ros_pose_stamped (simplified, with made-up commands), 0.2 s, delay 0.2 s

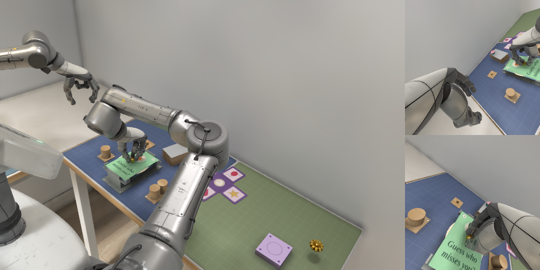R 548 163 896, 0 0 -100, 99 -16 0, 9, tips 16 36 134, 26 60 136, 7 61 135, -12 47 60. L 575 409 1018, 0 0 -100, -88 48 0, 47, tips 13 -19 134, 26 -82 135, 7 -82 135, -11 -44 71. Base. Camera -104 -460 1614, 72 40 -57, 52 -85 7
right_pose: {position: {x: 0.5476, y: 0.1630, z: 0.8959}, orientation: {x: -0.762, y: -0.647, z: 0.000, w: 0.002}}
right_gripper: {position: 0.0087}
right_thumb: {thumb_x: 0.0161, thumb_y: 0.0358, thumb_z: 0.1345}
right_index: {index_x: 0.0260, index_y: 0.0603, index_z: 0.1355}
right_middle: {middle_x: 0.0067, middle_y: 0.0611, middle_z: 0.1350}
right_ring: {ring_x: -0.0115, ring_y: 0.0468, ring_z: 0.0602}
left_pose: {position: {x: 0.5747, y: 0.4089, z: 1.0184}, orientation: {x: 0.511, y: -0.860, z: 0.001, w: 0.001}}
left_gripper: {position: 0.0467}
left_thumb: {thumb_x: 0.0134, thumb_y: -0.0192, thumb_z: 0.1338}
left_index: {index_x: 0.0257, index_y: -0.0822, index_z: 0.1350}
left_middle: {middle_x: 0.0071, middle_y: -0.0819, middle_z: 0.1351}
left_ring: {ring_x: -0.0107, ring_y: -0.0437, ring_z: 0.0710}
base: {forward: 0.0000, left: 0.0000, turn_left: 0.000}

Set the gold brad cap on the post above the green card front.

right_pose: {position: {x: 0.5470, y: 0.1629, z: 0.8898}, orientation: {x: -0.762, y: -0.647, z: 0.001, w: 0.001}}
right_gripper: {position: 0.0000}
right_thumb: {thumb_x: 0.0161, thumb_y: 0.0484, thumb_z: 0.1315}
right_index: {index_x: 0.0245, index_y: 0.0551, index_z: 0.1337}
right_middle: {middle_x: 0.0062, middle_y: 0.0543, middle_z: 0.1318}
right_ring: {ring_x: -0.0110, ring_y: 0.0462, ring_z: 0.0603}
left_pose: {position: {x: 0.5749, y: 0.4090, z: 1.0182}, orientation: {x: 0.511, y: -0.860, z: 0.001, w: 0.001}}
left_gripper: {position: 0.0469}
left_thumb: {thumb_x: 0.0130, thumb_y: -0.0194, thumb_z: 0.1337}
left_index: {index_x: 0.0257, index_y: -0.0821, index_z: 0.1350}
left_middle: {middle_x: 0.0071, middle_y: -0.0818, middle_z: 0.1350}
left_ring: {ring_x: -0.0107, ring_y: -0.0435, ring_z: 0.0706}
base: {forward: -0.0001, left: 0.0000, turn_left: 0.000}
